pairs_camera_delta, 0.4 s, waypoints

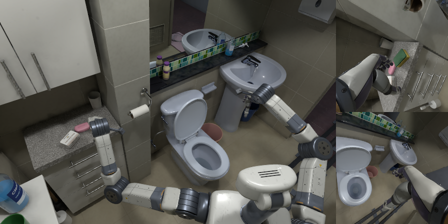R 424 -23 1146, -5 69 72, 23 -70 68, 96, tips 15 -12 123, 21 106 124, 4 106 125, -13 107 122, -28 104 102. L -370 105 1077, -44 60 67, 11 77 -63, 72, tips 15 -3 124, 21 -90 126, 4 -90 125, -12 -91 122, -27 -91 109. Camera 988, 5 -69 -72

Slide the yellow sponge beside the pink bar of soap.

R: position x=+0 y=+0 z=+0 rotation rx=+0.0 ry=+0.1 rz=+0.0 | L: position x=+7 y=+17 z=-32 rotation rx=-1.0 ry=+2.9 rz=-5.4 grip=-1 thumb thumb_x=+0 thumb_y=+0 thumb_z=+0 index index_x=+0 index_y=-1 index_z=+0 middle middle_x=+0 middle_y=-1 middle_z=+0 ring ring_x=+0 ring_y=+1 ring_z=+0 little little_x=+0 little_y=-1 little_z=+0
